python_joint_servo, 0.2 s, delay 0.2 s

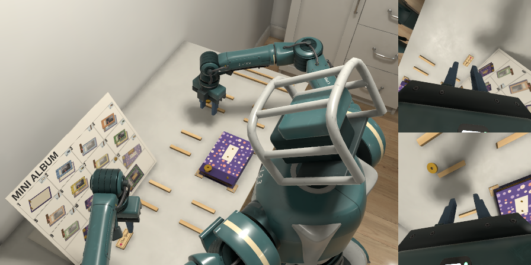R joints 97 35 -105 82 -83 80 -49, 535 -191 75, 1 0 -100, -100 -10 -1, 41. L joints 116 81 -100 126 -77 101 0, 328 332 183, -1 0 -100, 73 68 0, 30. Torso joints 329. Base. Camera -154 524 1149, 46 -44 -77, -70 -71 0
right.servo_j([1.700, 0.604, -1.838, 1.434, -1.445, 1.393, -0.863])
right.gripper.move(0.041)
left.servo_j([2.032, 1.408, -1.742, 2.206, -1.336, 1.762, -0.004])
left.gripper.move(0.030)
torso.move(0.329)
base.move(0.000, 0.000, 0.000)

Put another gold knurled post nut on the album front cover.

right.servo_j([1.639, 0.578, -1.799, 1.176, -1.455, 1.415, -1.747])
